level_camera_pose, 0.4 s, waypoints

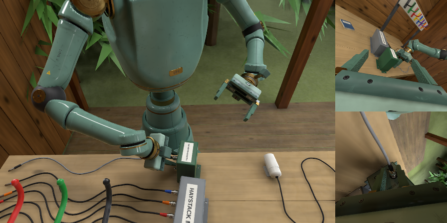R -12 647 459, 52 80 29, 18 -44 88, 26. L 193 500 557, -57 12 -81, -78 -41 48, 110. Base. Camera 694, -3 68 74, 100 5 0
R497662365552580529518456588026 L548625389443512419422459548110 B500500500

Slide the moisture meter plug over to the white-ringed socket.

R497662364559551562511418556026
